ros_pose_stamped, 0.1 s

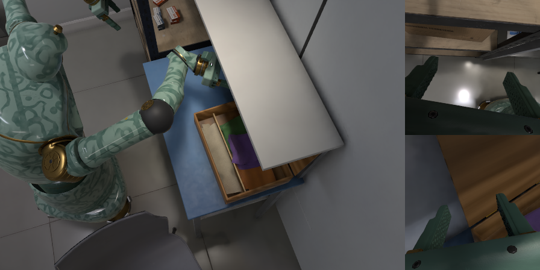R 750 -168 191, 78 -58 -21, -59 -81 5, 63. L 461 367 68, 44 -17 -88, -28 -96 4, 90. Base. Camera 386 -682 1144, 16 36 -92, 91 -40 0
right_pose: {position: {x: 0.7503, y: -0.1676, z: 0.1907}, orientation: {x: 0.743, y: -0.225, z: 0.593, w: 0.214}}
right_gripper: {position: 0.0633}
left_pose: {position: {x: 0.4610, y: 0.3672, z: 0.0677}, orientation: {x: 0.961, y: -0.134, z: 0.236, w: 0.055}}
left_gripper: {position: 0.0900}
base: {forward: 0.0000, left: 0.0000, turn_left: 0.000}

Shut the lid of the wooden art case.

right_pose: {position: {x: 0.7766, y: -0.1762, z: 0.1897}, orientation: {x: 0.726, y: -0.247, z: 0.593, w: 0.244}}
left_pose: {position: {x: 0.4605, y: 0.3672, z: 0.0678}, orientation: {x: 0.961, y: -0.134, z: 0.237, w: 0.055}}
